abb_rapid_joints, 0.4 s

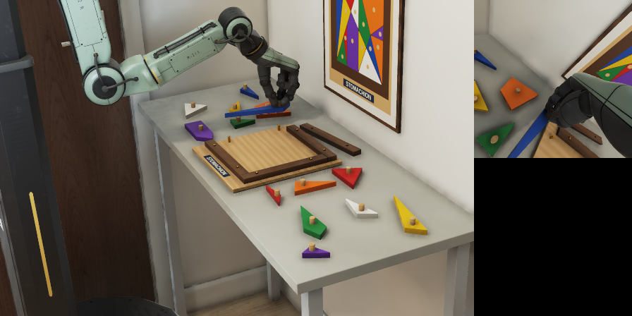R joints 14 0 113 11 -77 -15, 558 -63 78, 1 1 -100, 100 4 1, 2, tips 20 47 149, 31 67 150, 8 68 150, -13 51 67. Torso joints 703. Base. Camera -394 -1739 834, 40 81 -43, 88 -47 -6
MoveAbsJ [14.2,-0.3,112.8,10.6,-76.6,-15.2], vmax, fine, tool0;
g_MoveTo 1.6;
Set_thumb [19.6,47.2,148.8];
Set_index [30.6,67.3,150.1];
Set_middle [8.5,68.4,149.7];
Set_ring [-13.3,50.8,67.3];
Set_torso [703.5];
Set_base [0.0,0.0,0.0];

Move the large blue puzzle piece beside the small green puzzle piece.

MoveAbsJ [14.1,-1.1,108.9,16.5,-73.9,-23.3], vmax, fine, tool0;
g_MoveTo 0.5;
Set_thumb [20.4,55.1,146.2];
Set_index [29.8,64.2,149.3];
Set_middle [8.3,65.8,148.7];
Set_ring [-13.3,50.9,67.2];
